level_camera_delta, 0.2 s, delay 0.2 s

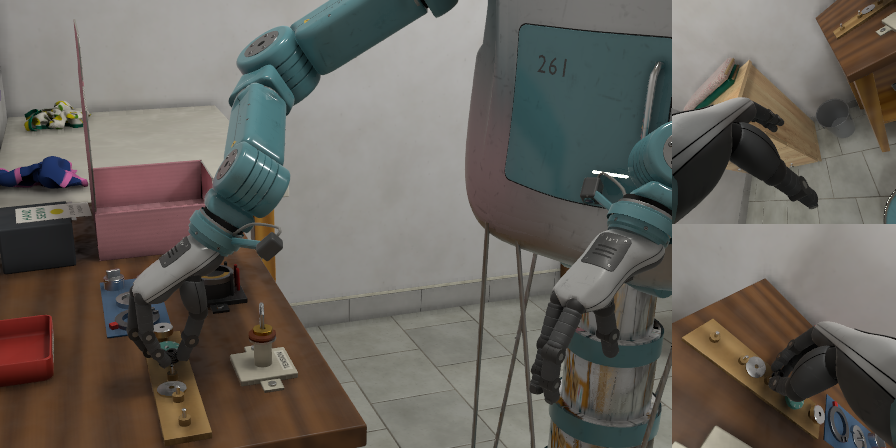R -191 462 874, 0 100 0, -95 0 -30, 7, tips 15 35 124, 24 56 125, 6 58 126. L 241 406 742, 0 100 0, 75 0 66, 96, tips 15 12 123, 21 -106 124, 4 -106 125. Camera 1306, 0 33 94, 100 0 0

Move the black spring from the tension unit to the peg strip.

R500502499500499500493t501511496i499496499m500493497 L500500500
